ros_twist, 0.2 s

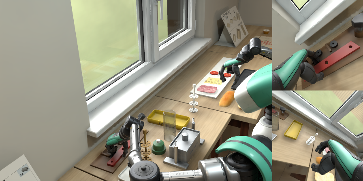R 434 -323 234, -1 1 -100, 100 1 -1, 44, tips 15 18 124, 23 76 125, 6 77 125, -10 40 66, -22 39 60. L 631 256 23, -1 0 -100, -95 -32 1, 40, tips 15 -19 124, 24 -74 125, 7 -74 125, -10 -40 66, -22 -39 60. Base. Camera -250 908 897, 66 -59 -46, -69 -72 -6

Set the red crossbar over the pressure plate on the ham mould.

right_twist: {linear: {x: 0.000, y: 0.000, z: 0.000}, angular: {x: 0.00, y: 0.00, z: 0.00}}
right_gripper: {position: 0.043}
right_thumb: {thumb_x: 0.000, thumb_y: 0.000, thumb_z: 0.000}
right_index: {index_x: 0.000, index_y: 0.000, index_z: 0.000}
right_middle: {middle_x: 0.000, middle_y: 0.000, middle_z: 0.000}
right_ring: {ring_x: 0.000, ring_y: 0.000, ring_z: 0.000}
right_little: {little_x: 0.000, little_y: 0.000, little_z: 0.000}
left_twist: {linear: {x: 0.000, y: 0.000, z: 0.007}, angular: {x: 0.00, y: 0.00, z: 0.00}}
left_gripper: {position: 0.019}
left_thumb: {thumb_x: 0.000, thumb_y: -0.044, thumb_z: 0.000}
left_index: {index_x: 0.000, index_y: 0.045, index_z: 0.000}
left_middle: {middle_x: 0.000, middle_y: 0.047, middle_z: 0.000}
left_ring: {ring_x: 0.000, ring_y: 0.000, ring_z: 0.000}
left_little: {little_x: 0.000, little_y: 0.000, little_z: 0.000}
cmd_vel: {linear: {x: 0.000, y: 0.000}, angular: {z: 0.00}}
